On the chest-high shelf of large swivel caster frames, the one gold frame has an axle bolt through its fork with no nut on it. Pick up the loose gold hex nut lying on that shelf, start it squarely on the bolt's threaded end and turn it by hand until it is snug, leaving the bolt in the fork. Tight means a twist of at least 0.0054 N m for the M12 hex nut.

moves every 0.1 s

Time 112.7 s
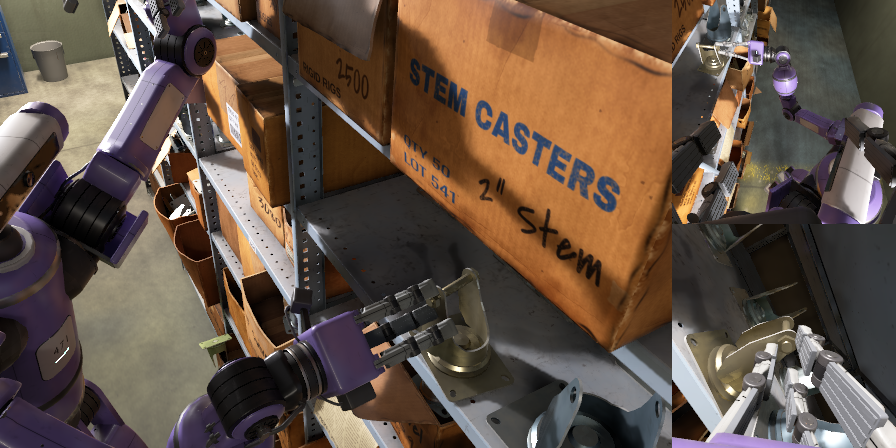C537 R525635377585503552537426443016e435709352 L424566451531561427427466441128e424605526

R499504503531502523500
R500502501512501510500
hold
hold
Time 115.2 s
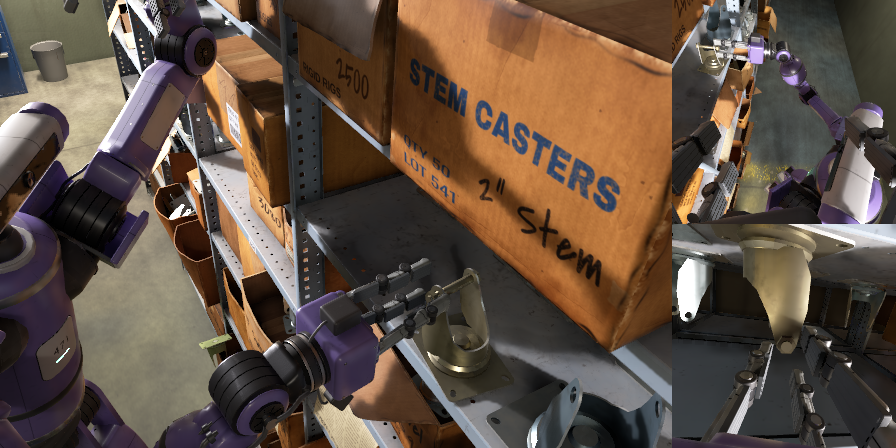C537 R524630379582499557443493582028e427697321 L424566451531561427427466441128e424605526

R497501504455499467500
R497502504455498467500e491489483
R497504504455497466500
R497505503454497467500
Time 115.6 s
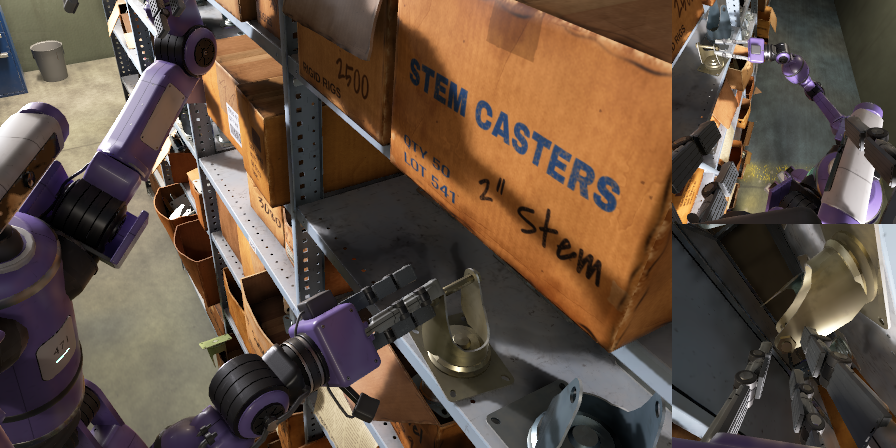C537 R522631381579499561463579549028e422692312 L424566451531561427427466441128e424605526

R498505501454497467500
R499506501454497468500
R500506500454497469500
R501505499453498468500
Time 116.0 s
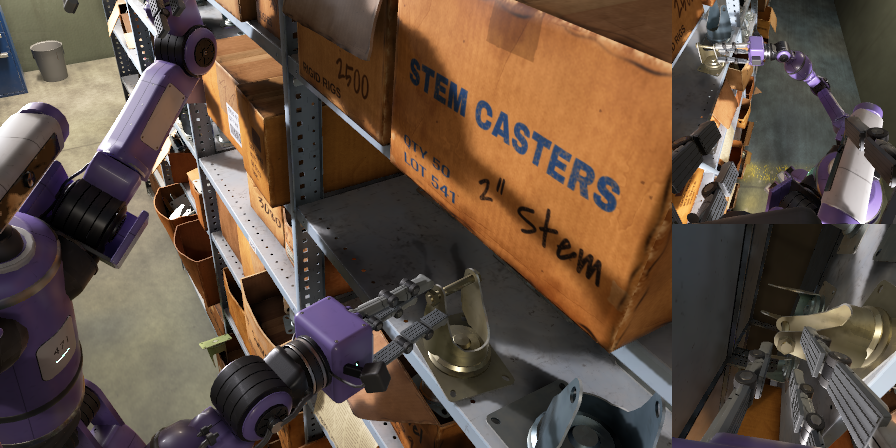C537 R522634381578504563509598481028e419683306 L424566451531561427427466441128e424605526

R501506499453499468500
R501505498454500468500
R502504497455500468500
R502503498468500478500
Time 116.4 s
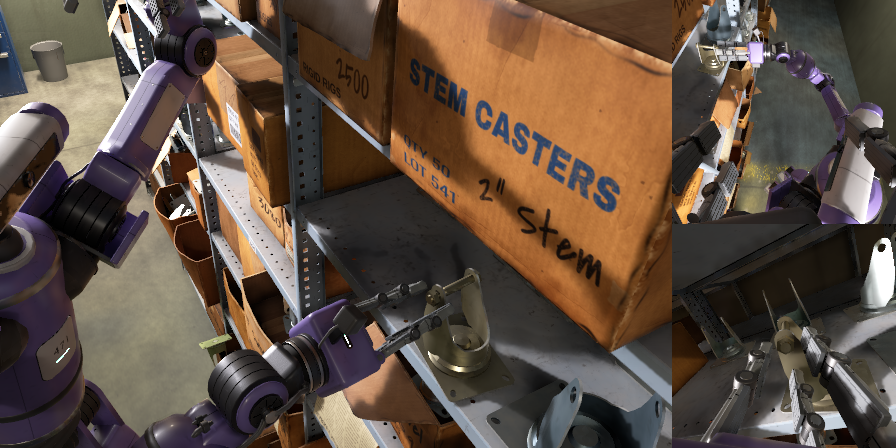C537 R523636380581508558547551428028e416676302 L424566451531561427427466441128e424605526

R501502499487500491500
hold
R500500500
R500499500500500501500
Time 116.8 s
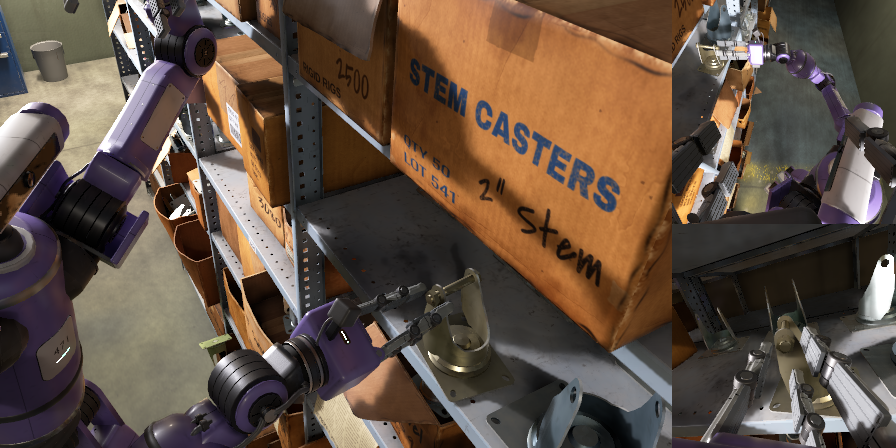C537 R523636380581508558549544425028e416675301 L424566451531561427427466441128e424605526

R500500501500502501500
R500500503500505500500
R500500503500504500500
hold
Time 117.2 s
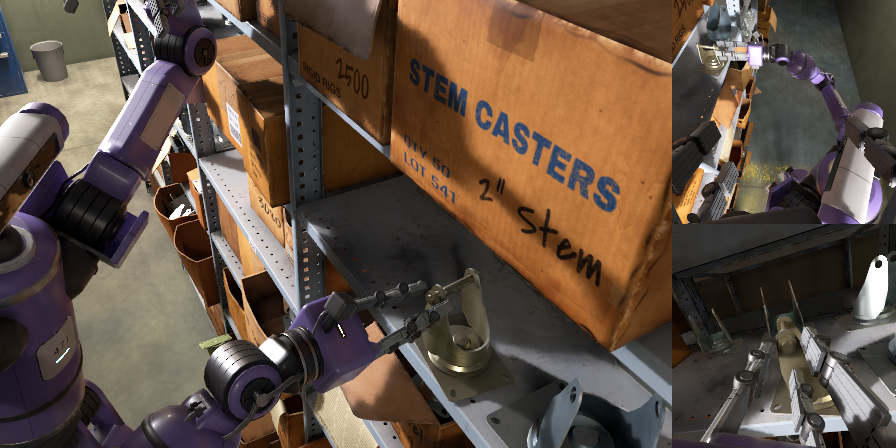C537 R523636381584509554545544423028e416675302 L424566451531561427427466441128e424605526

hold
R500500499500500500485
hold
hold
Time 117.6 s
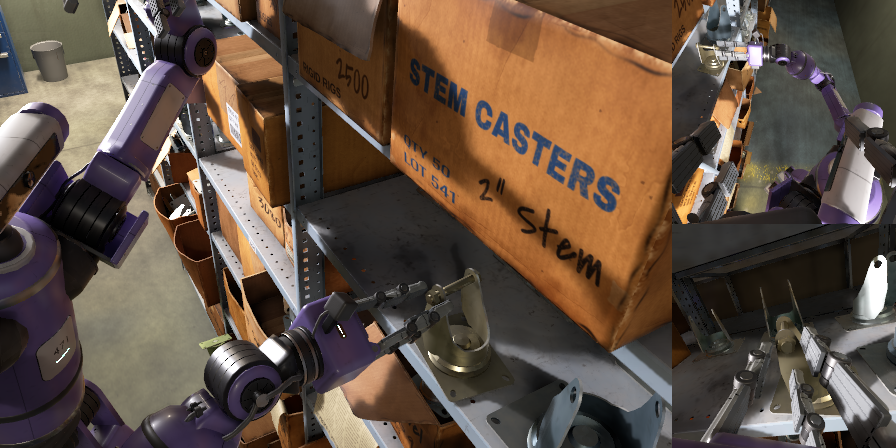C537 R523636381584509554545544423028e416675302 L424566451531561427427466441128e424605526

hold
hold
hold
R500501500501500500500
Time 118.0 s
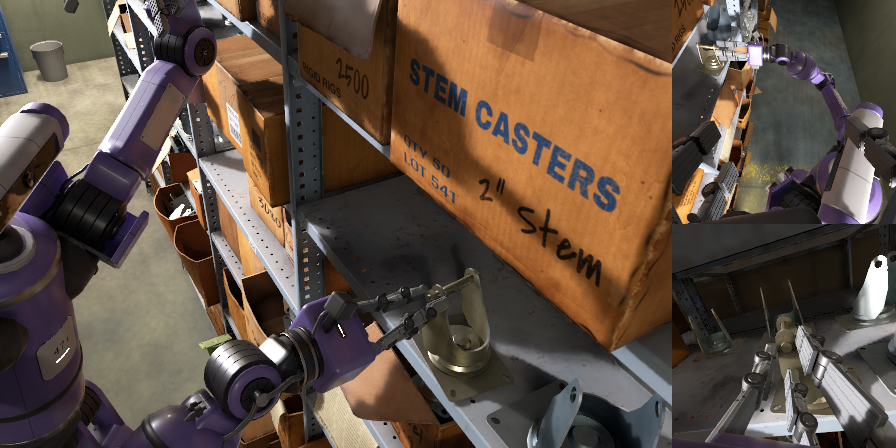C537 R523636381584509554545545423017e416675302 L424566451531561427427466441128e424605526

R499500501514500509500
R499498502533500521496
R499497503544500528500
R499496502547501529500
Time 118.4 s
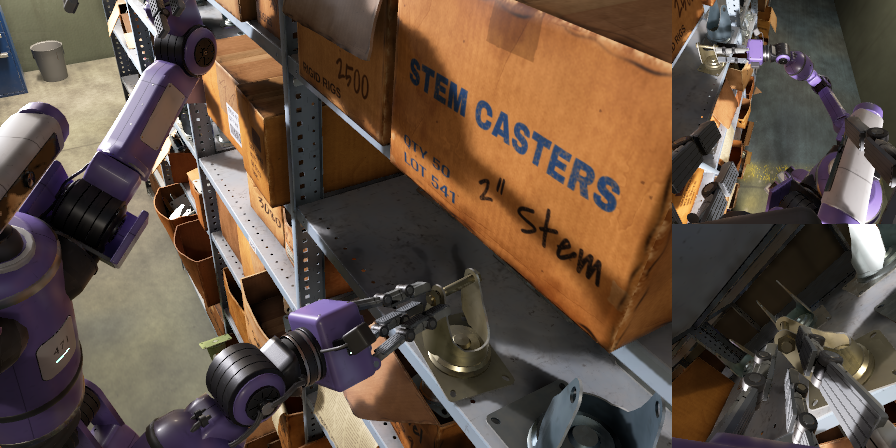C537 R523635382581507558528582451017e418680305 L424566451531561427427466441128e424605526

R499496501547501529500e509526516
R500495500547502528500e509526518
R501495500547503529500e509524520
R501496499546503529500e510523522
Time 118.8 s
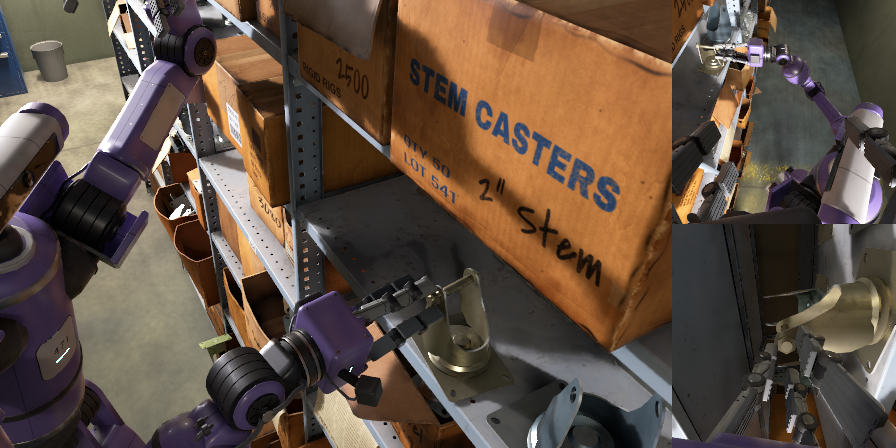C537 R522632382581500558479594529016e422691312 L424566451531561427427466441128e424605526

R502496499546503529500
R503497498546503530500
R503497497546502531500
R504499496546502531500
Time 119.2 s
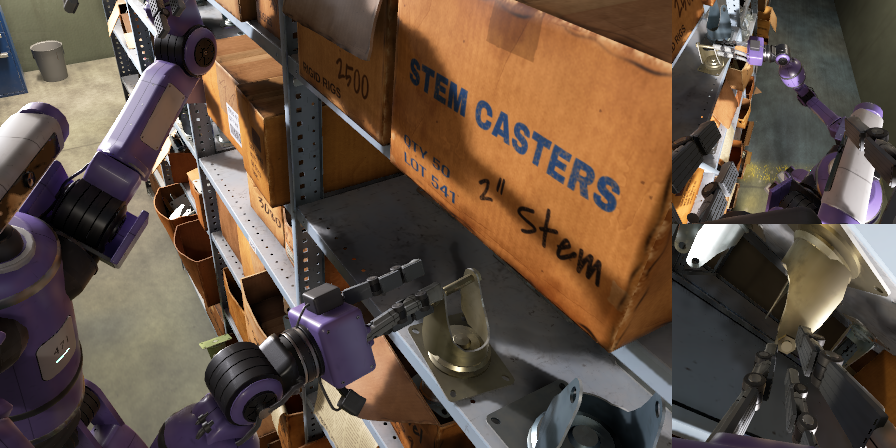C537 R523630381584499555451545575016e427699323 L424566451531561427427466441128e424605526

R504500495546502530500
R504501495546501530500e511512531
R504502495546500530500e510511532
R503503495546500530500e509510531
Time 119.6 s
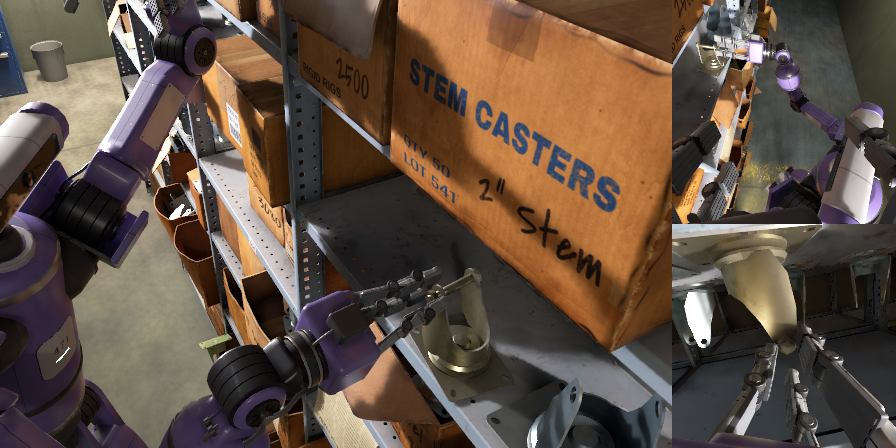C537 R525630378584500554453453574016e432704336 L424566451531561427427466441128e424605526

R503505496547501529500
R502506497547502528500
R502506498546502528500
R501507498546502528500
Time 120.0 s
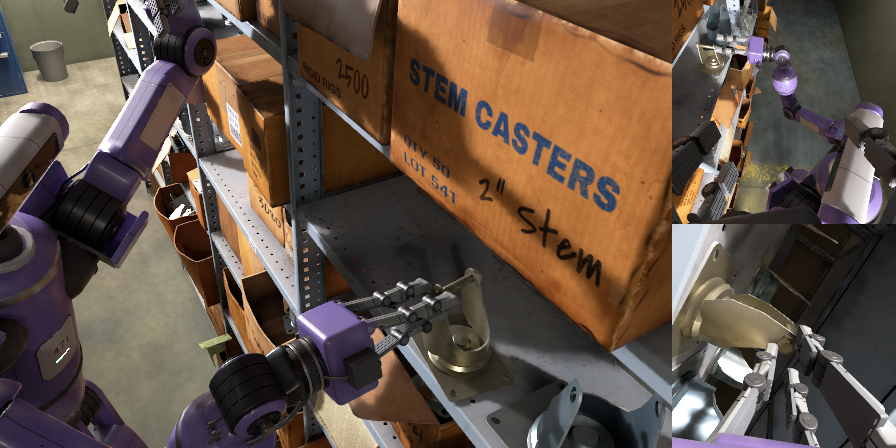C537 R526633377586498551487403519016e435709351 L424566451531561427427466441128e424605526

R500507499547502529500
R500506501547503529500
R499506503546503530500e506495543
R498505503545503530500
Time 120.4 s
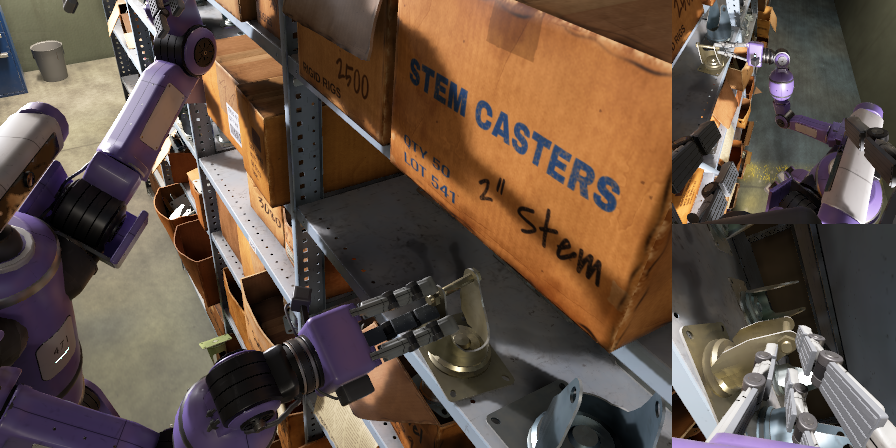C537 R525635377588502548529419449016e438709369 L424566451531561427427466441128e424605526

R499504503531503521500
R500502501512501508500
R500501499502500502500
hold
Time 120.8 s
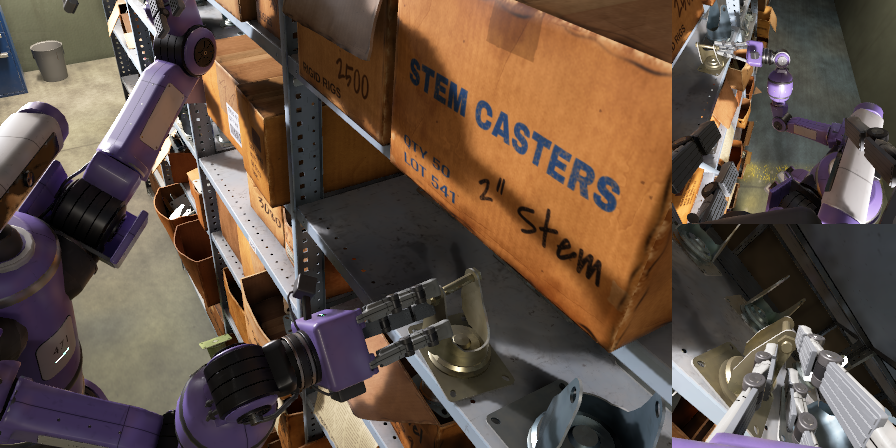C537 R525636378588503547538436433016e438707376 L424566451531561427427466441128e424605526

hold
R501501500499500500512
hold
hold
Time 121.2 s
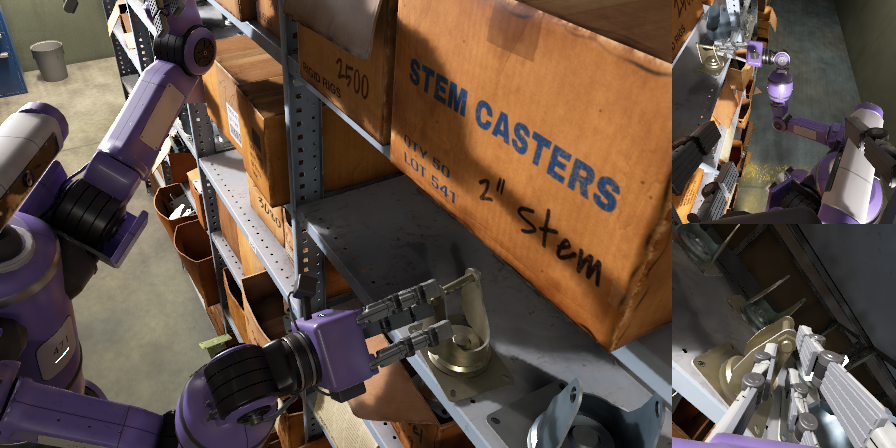C537 R525636378588504547539436433022e438707376 L424566451531561427427466441128e424605526

hold
R500498499498500499500
R500496499485500490500
R501495498467498478500
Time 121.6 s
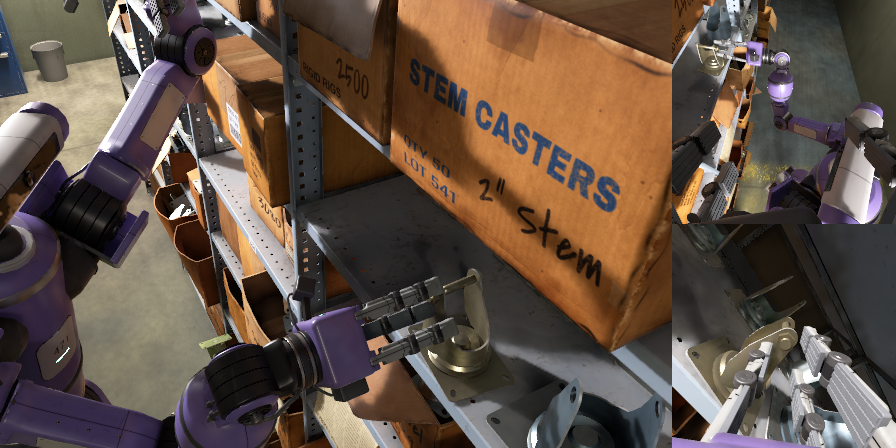C537 R525635378588502547531422446028e438707374 L424566451531561427427466441128e424605526

R501496497457497472500
R502495496454497471500
R501495498454497472500
R500494501454497472500
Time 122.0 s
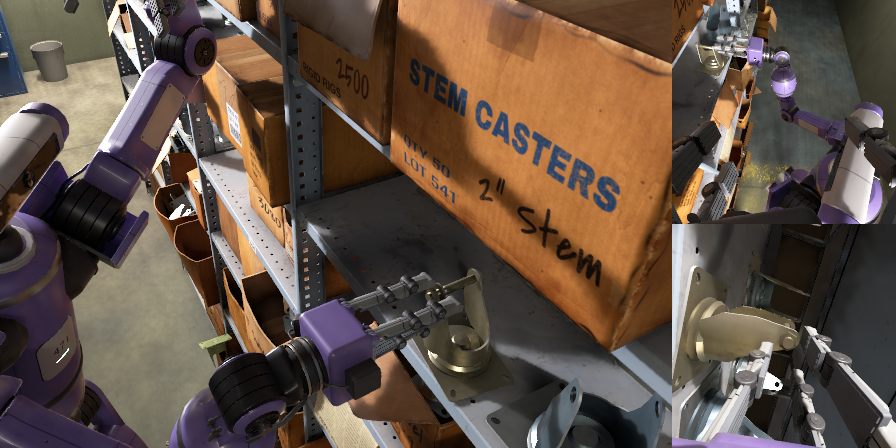C537 R526633377586499551491401513028e436709356 L424566451531561427427466441128e424605526

R499494502454498472500
R498495502454499473500e495491467
R498496503454499473500e495490469
R498496504455499472500e493490470
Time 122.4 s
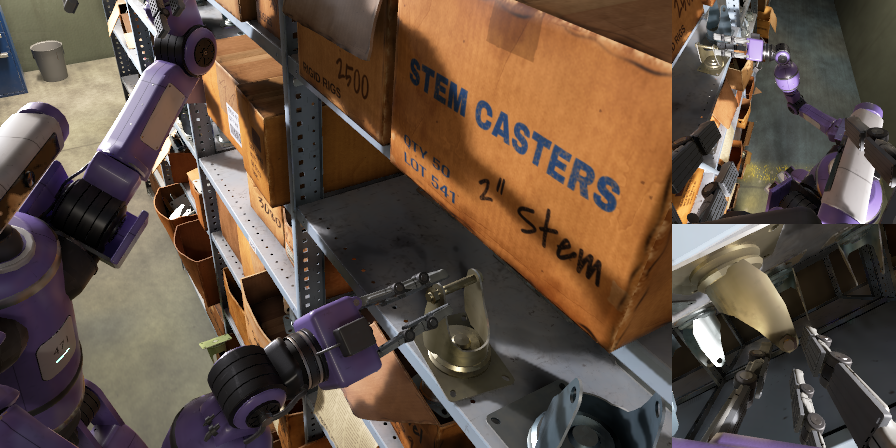C537 R525631378585500553456445571028e434705341 L424566451531561427427466441128e424605526

R498498502468499480500
R498499501487500492500
hold
hold
